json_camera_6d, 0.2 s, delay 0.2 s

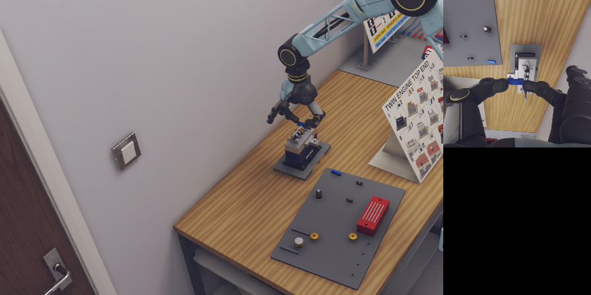R 263 -82 1918, 15 75 64, -80 -29 53, 26, tips 0 -29 158, 30 104 172, 0 20 161, -30 95 177. Camera 1424, -14 -75 -65
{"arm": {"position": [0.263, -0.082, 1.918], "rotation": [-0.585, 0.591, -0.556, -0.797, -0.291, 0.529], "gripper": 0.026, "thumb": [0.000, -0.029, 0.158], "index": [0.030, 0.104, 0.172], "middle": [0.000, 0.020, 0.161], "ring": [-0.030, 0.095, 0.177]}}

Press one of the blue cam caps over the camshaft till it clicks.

{"arm": {"position": [0.239, -0.069, 1.953], "rotation": [-0.564, 0.598, -0.570, -0.813, -0.282, 0.509], "gripper": 0.011, "thumb": [0.000, -0.023, 0.156], "index": [0.030, 0.098, 0.176], "middle": [0.000, 0.011, 0.157], "ring": [-0.030, 0.094, 0.177]}}
